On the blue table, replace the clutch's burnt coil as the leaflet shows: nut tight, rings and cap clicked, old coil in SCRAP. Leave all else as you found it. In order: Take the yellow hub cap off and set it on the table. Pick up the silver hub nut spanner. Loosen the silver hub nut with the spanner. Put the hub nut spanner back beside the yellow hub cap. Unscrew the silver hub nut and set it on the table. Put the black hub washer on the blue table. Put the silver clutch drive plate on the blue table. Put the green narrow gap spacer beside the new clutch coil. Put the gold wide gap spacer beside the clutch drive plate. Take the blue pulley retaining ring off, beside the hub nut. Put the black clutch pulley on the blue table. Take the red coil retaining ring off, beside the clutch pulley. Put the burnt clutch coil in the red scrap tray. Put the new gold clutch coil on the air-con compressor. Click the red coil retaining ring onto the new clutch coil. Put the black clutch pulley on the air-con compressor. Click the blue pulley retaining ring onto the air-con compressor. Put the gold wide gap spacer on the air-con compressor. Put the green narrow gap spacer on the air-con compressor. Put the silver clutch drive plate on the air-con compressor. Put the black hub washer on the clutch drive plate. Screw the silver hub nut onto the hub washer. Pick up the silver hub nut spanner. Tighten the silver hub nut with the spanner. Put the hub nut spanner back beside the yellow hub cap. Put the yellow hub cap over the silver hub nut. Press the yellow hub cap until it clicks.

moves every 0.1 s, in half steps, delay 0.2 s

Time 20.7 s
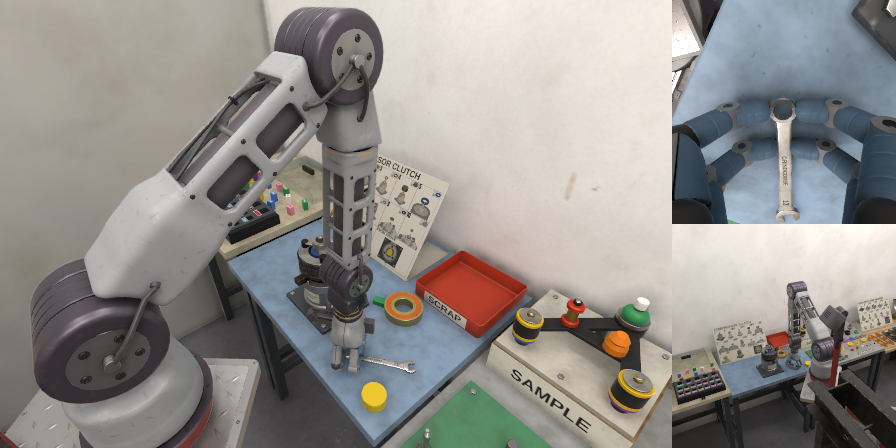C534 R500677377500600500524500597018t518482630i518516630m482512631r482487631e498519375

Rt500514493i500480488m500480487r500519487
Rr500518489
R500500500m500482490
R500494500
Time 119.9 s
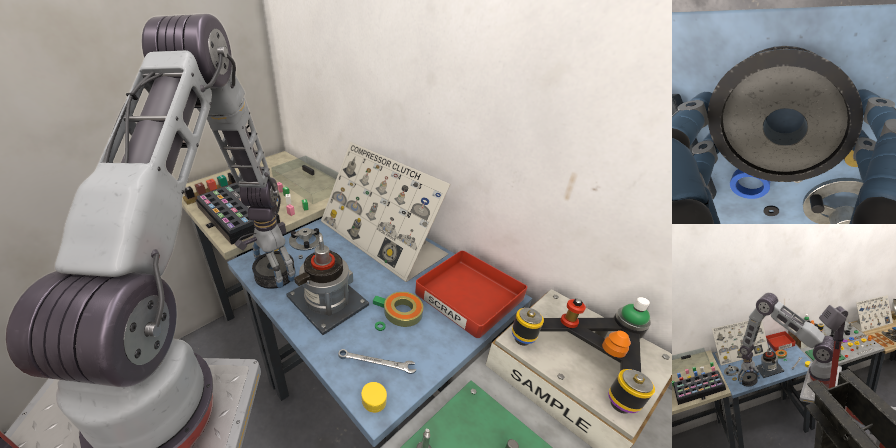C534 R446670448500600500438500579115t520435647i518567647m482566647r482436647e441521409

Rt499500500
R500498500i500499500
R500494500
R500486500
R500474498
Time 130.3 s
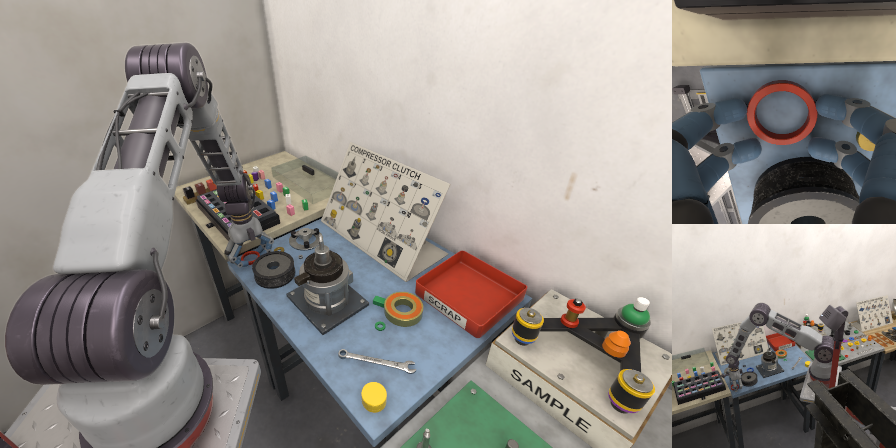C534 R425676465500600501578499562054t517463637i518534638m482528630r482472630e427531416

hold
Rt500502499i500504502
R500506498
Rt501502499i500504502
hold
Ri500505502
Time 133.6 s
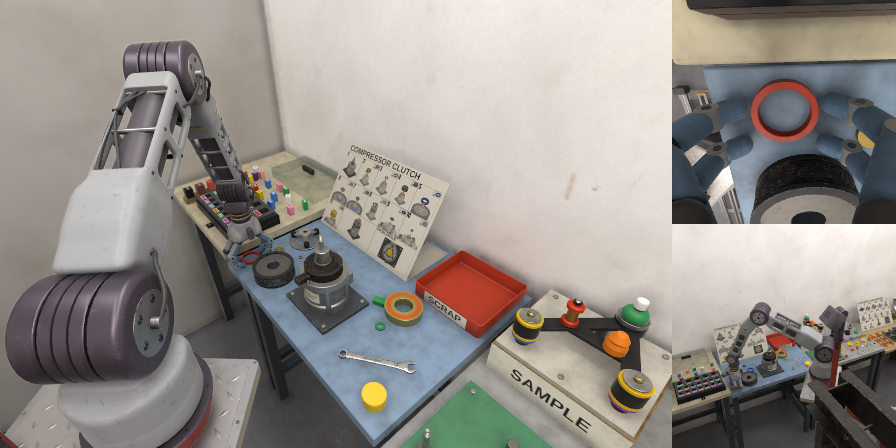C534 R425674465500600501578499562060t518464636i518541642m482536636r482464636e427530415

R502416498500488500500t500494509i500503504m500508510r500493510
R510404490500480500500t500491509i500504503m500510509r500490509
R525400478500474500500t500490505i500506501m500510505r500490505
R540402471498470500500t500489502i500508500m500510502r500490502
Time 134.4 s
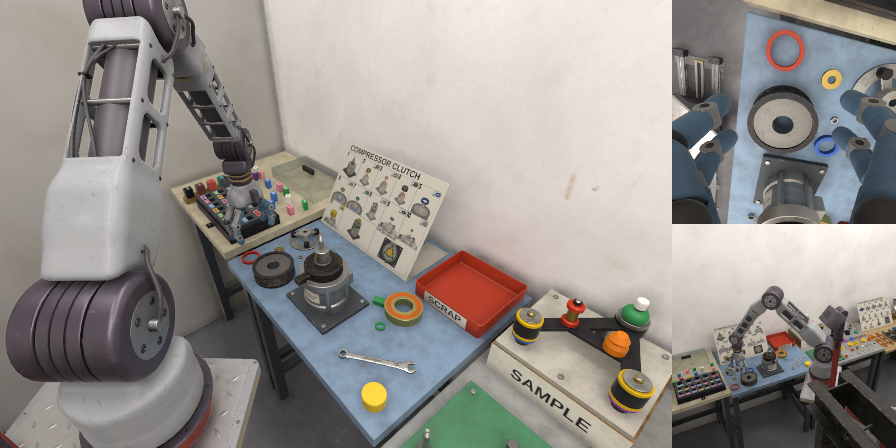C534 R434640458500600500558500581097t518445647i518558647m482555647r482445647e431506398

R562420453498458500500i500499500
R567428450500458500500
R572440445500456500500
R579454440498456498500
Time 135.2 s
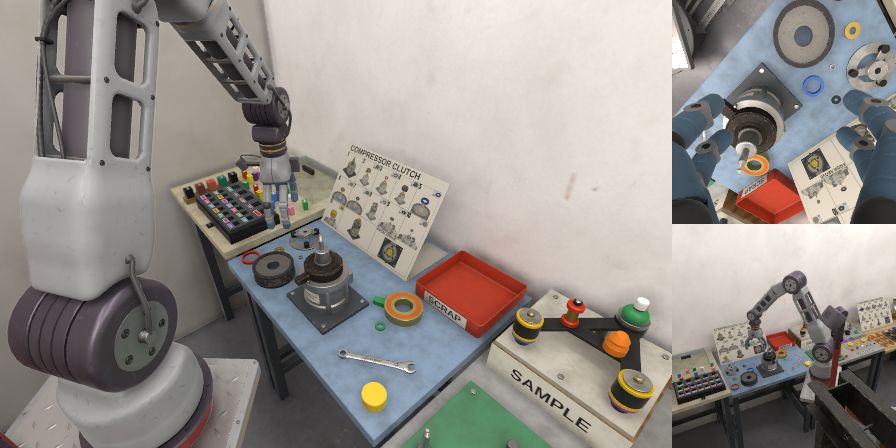C534 R464614435500600500500500600101t518441646i518559647m482558647r482442646e443486370

R574506445498458498500
R557514456498460498500
R538530473498462498500
R521550486500464498500
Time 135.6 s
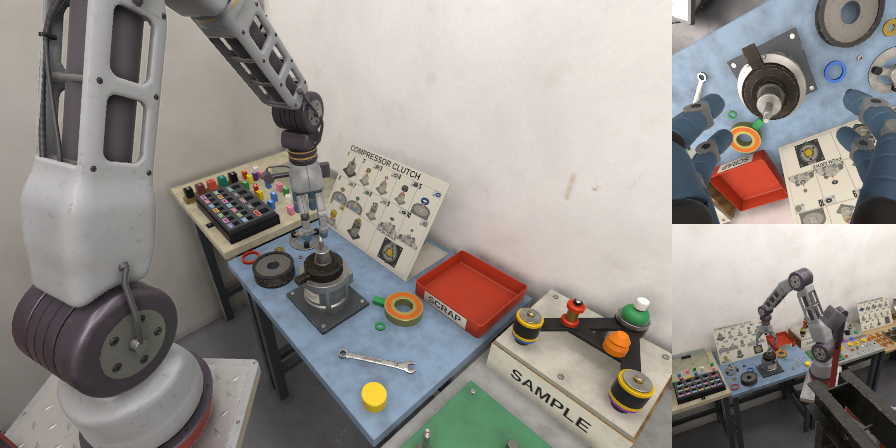C534 R481614423500600500470500595101t518441646i518559647m482558647r482442646e450484363

R509572496500468500500
R502584498500472500500
R500584500500476500500
R500572502500482498500
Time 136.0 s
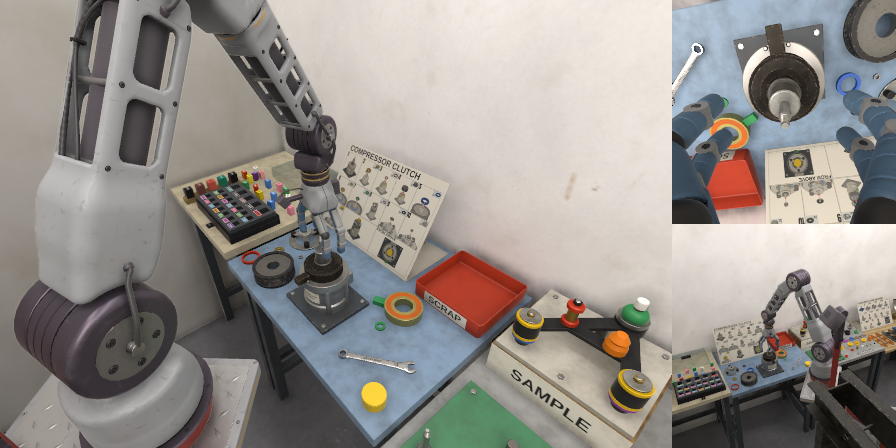C534 R485626420500600500447500585101t518441646i518559647m482558647r482442646e456487367

R500556500
R498538500
R500528500500500500500
R500520500t500504500i500497500m500497500r500504500
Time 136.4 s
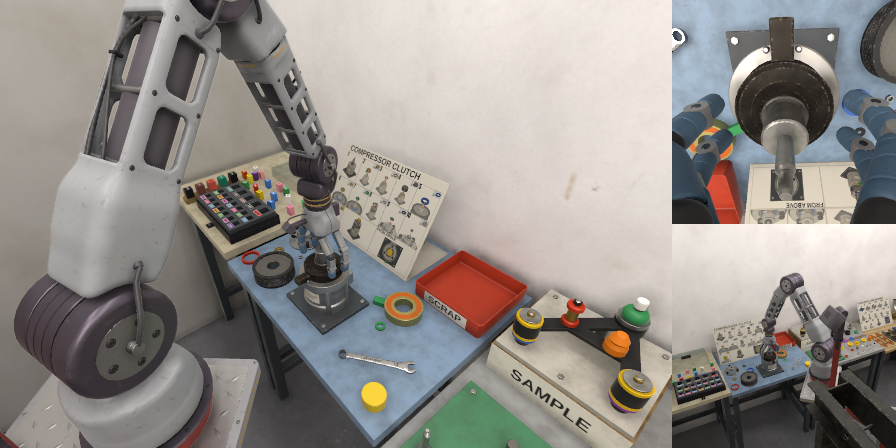C534 R485640420500600500438500579101t518441646i518559647m482558647r482442646e461495377

R500512500t500506500i500496500m500495500r500505500
R500504500i500496500m500495500r500505500
Ri500495500m500495500r500506500
Ri500495500m500495500r500506500
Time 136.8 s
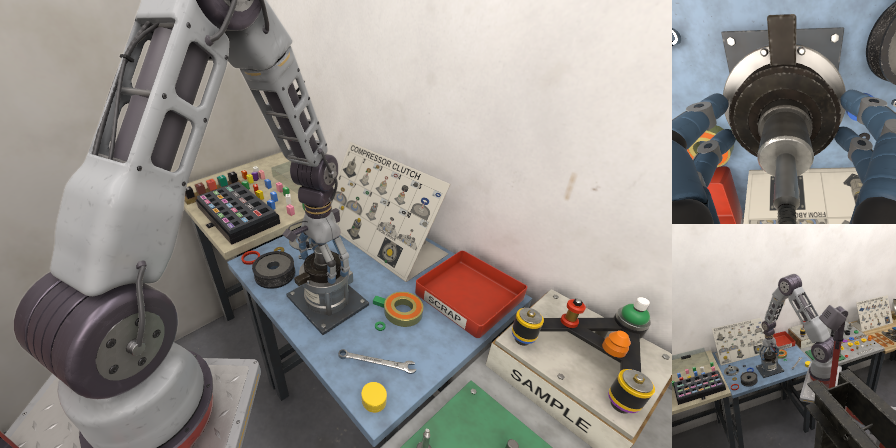C534 R485644420500600500438500579094t518446646i518556647m482555647r482446646e463497380

Rt500502500i500495500m500495500r500505500
Rt500503500i500500499m500499500r500501500
Rt500503500i500501500
Ri500494500m500494500r500506500
Rt500512500i500478500m500479499r500521499
Rt500521499i500466497m500466496r500534496
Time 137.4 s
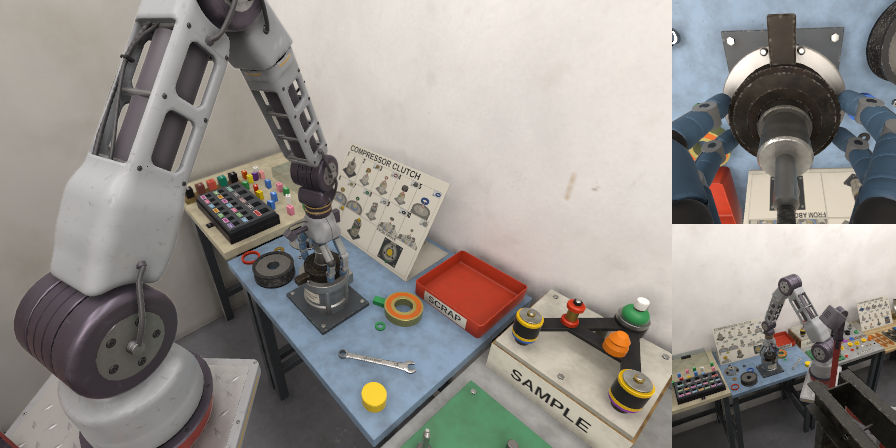C534 R485644420500600500438500579087t518449646i518552646m482551646r482451646e463497380

Rt500525498i500463495m500462494r500538494
hold
R500496500
R500486500
R500472500
R500456500
R500434500
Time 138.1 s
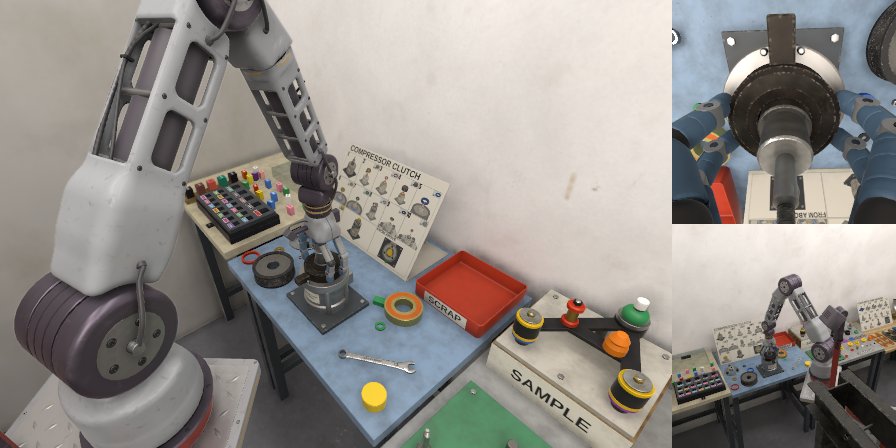C534 R485643420500600500438500579083t519450647i518550647m482549647r482452646e463497380

R500412500
R498402500
R498404500
R506416501
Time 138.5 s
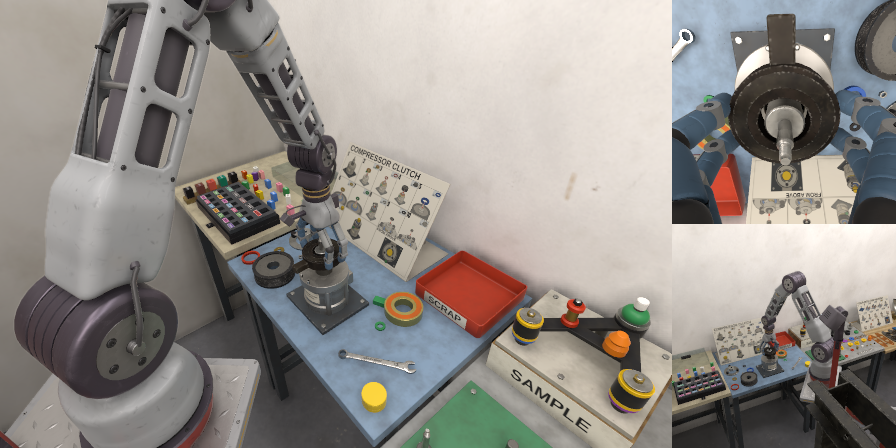C534 R485631420500600500438500579083t519450647i518550647m482549647r482452646e458490372

R518434501
R538458501
R563476500
R587490501
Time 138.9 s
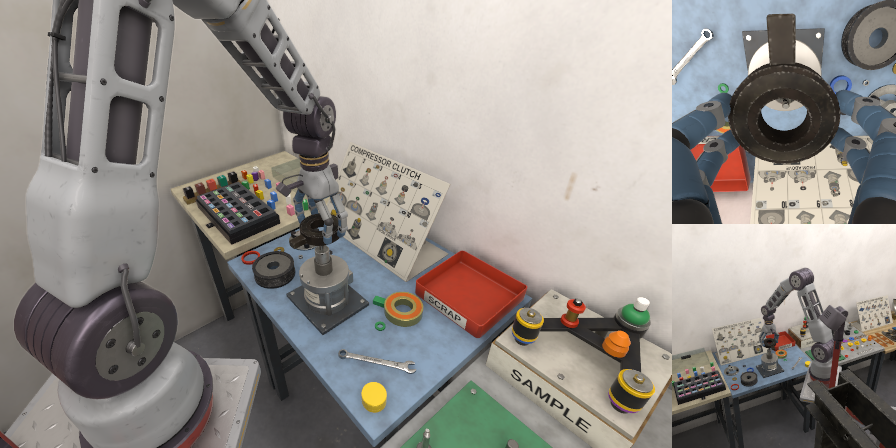C534 R487614420500600500438500579083t519450647i518550647m482549647r482452646e453484362

R604496502
R611502503
R614508502
R611520503
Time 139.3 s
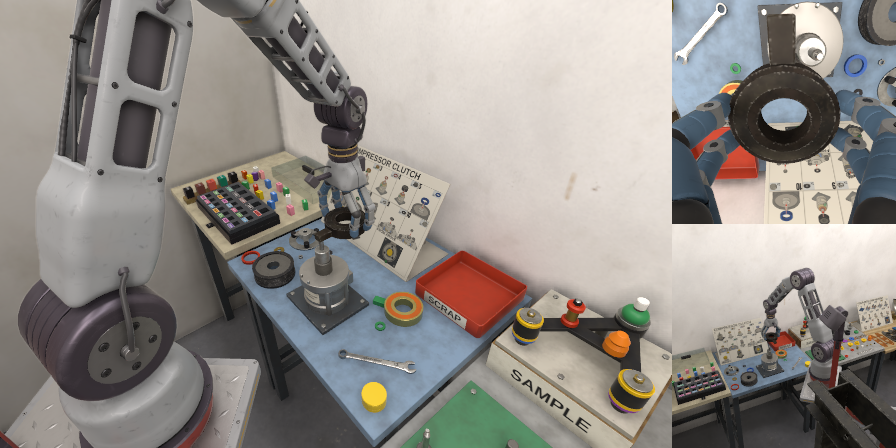C534 R503612421500600500438500579083t519450647i518550647m482549647r482452646e460486363

R607532503
R604544502
R600552501
R593560502
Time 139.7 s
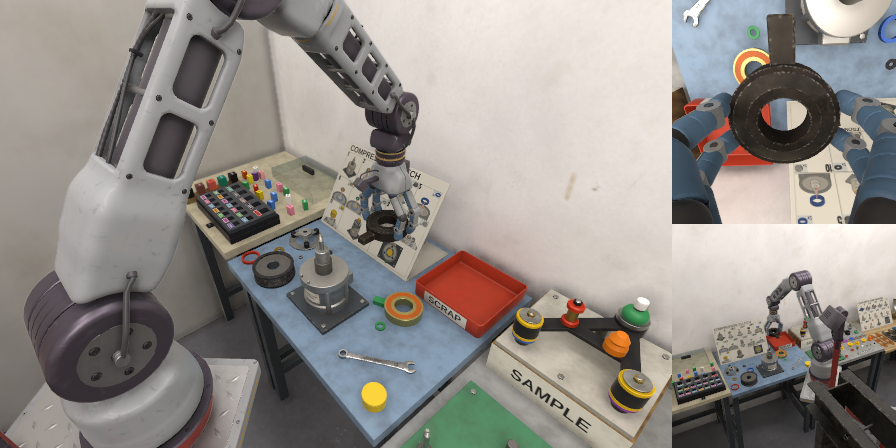C534 R527617421500600500438500579083t519450647i518550647m482549647r482452646e475495367

R591564503
R591564502
R591564502
R591564503
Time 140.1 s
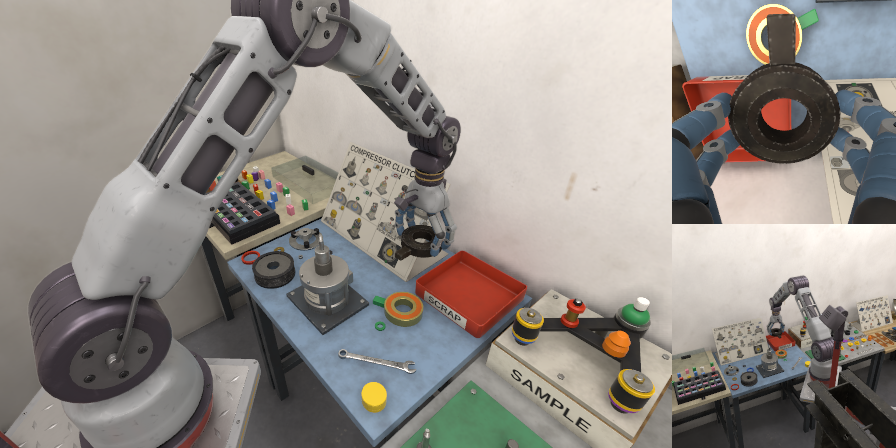C534 R547630422500600500438500579083t519450647i518550647m482549647r482452646e490509372

R591564503
R585560502
R573550502
R557538501
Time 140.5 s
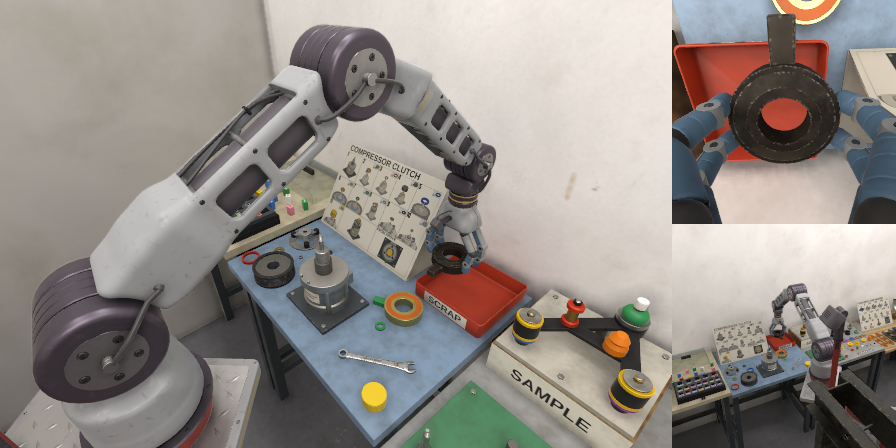C534 R566644422500600500438500579083t519450647i518550647m482549647r482452646e504527375

R540524502
R526514501
hold
hold
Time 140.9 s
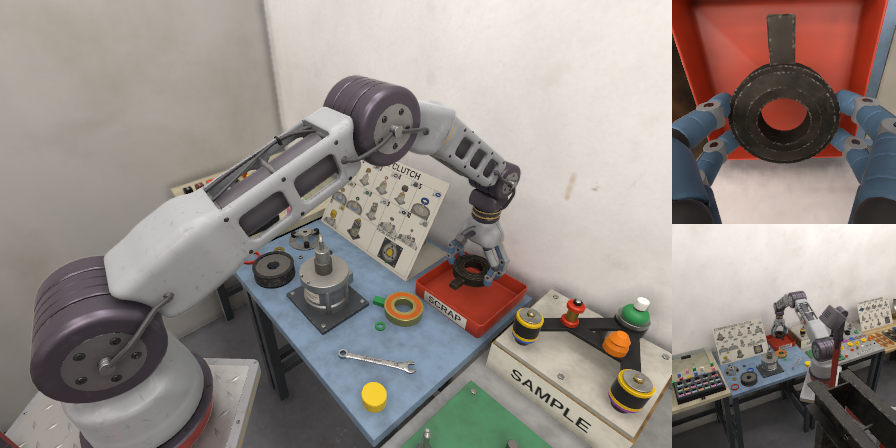C534 R579654422500600500438500579083t519450647i518550647m482549647r482452646e512542376

hold
hold
R500504502
R500516502
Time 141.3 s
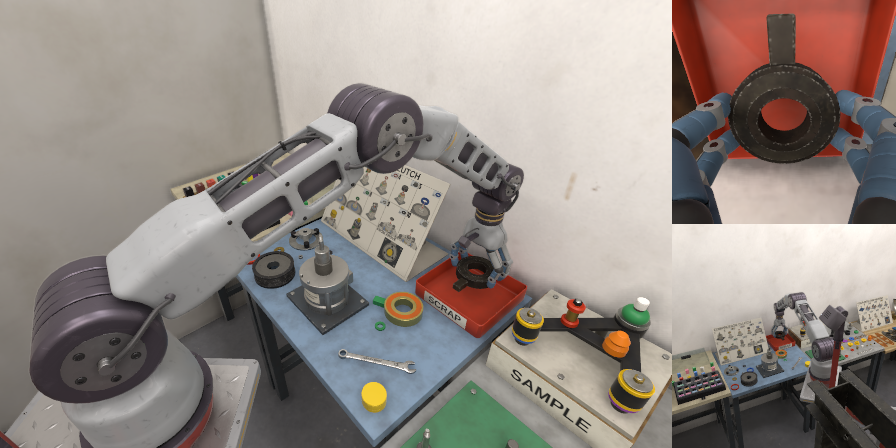C534 R580655422500600500438500579083t519450647i518550647m482549647r482452646e512544376

R500532500
R500542500
R500546500
R500544500
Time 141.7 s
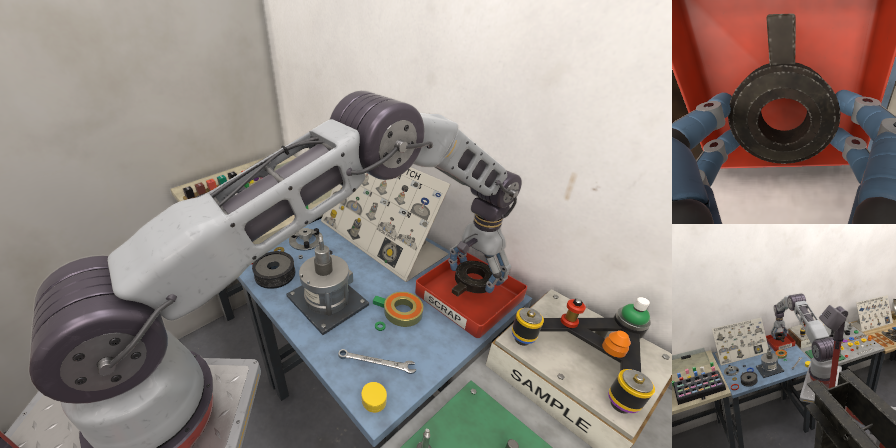C534 R580660422500600500438500579083t519450647i518550647m482549647r482452646e513547377

R500532500
R500520500
R500510500
R500506500
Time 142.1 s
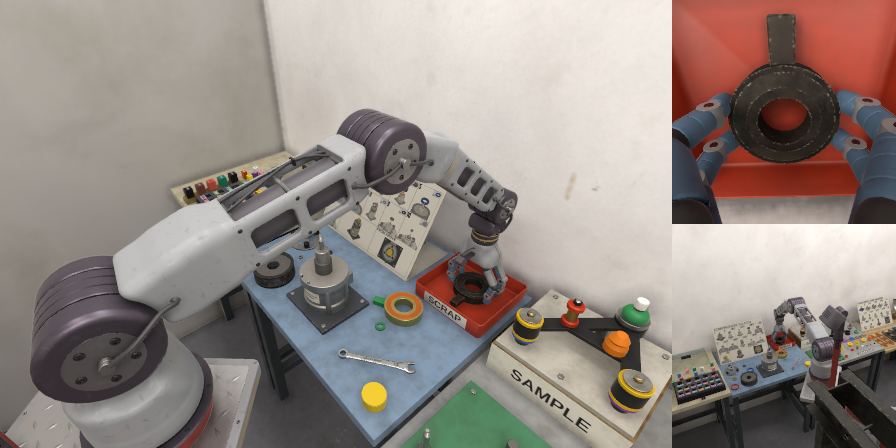C534 R580670422500600500438500579083t519450647i518550647m482549647r482452646e515553378

R500502498
hold
R498502498
hold
R498506500t500518499i501473498m501472497r501529497
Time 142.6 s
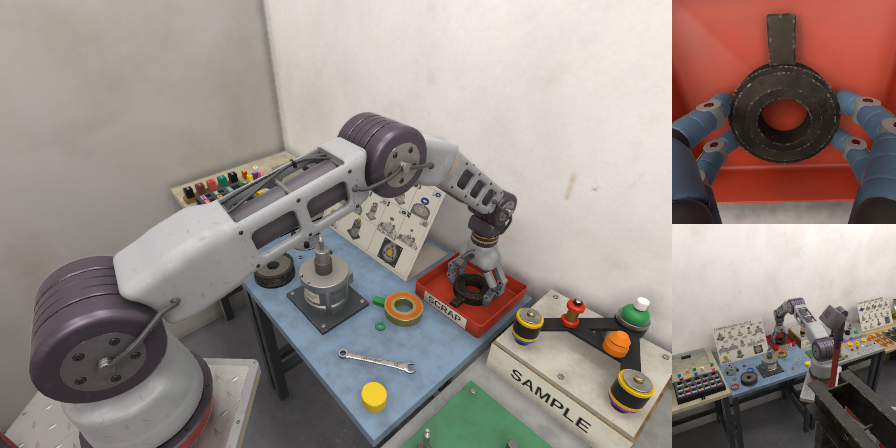C534 R580671422500600500438500579083t519451647i518550647m482549647r482452646e515555378

Rt500506500i500491500m500490500r500510500
R500504500t500499500i500501500m500501500r500500501
Rr500499500
Rt500499500
Ri500500501m500500501r500499500
Rt500498500i500502500m500502500r500498500
Rt500493500i500506500m500506500r500493500
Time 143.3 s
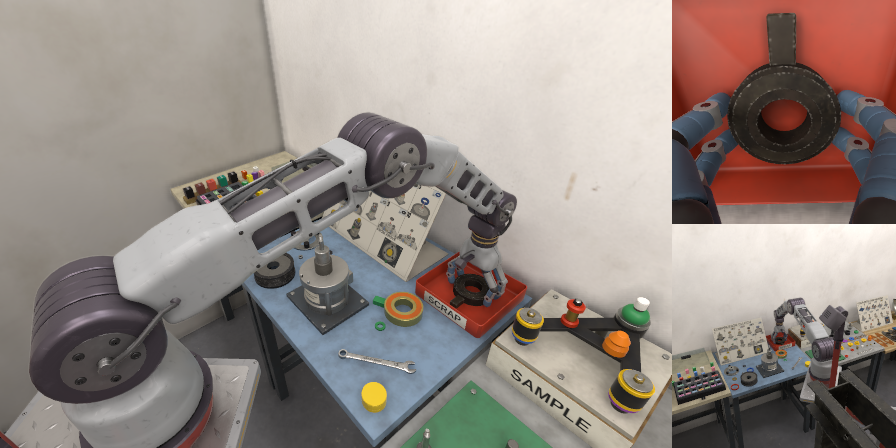C534 R580671422500600500438500579088t519448647i518552646m482551646r482449647e515555378

R500498500t500493500i500507500m500508500r500492500
R500490500i500505500m500505500r500494500
R500480500t500499500i500501500r500498500
R498462500
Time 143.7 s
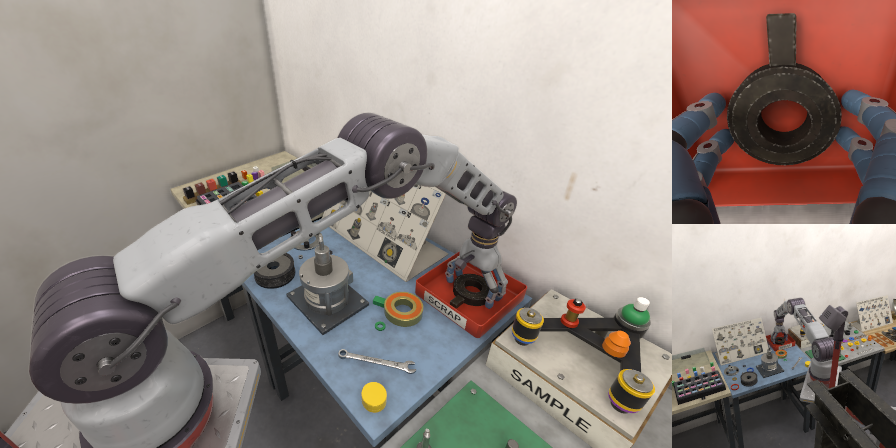C534 R580671422500600500438500579101t519442647i518559647m482558647r482443647e515555378

R496448499
R485436495500508500500
R465440489500518500500
R438452482500526500500
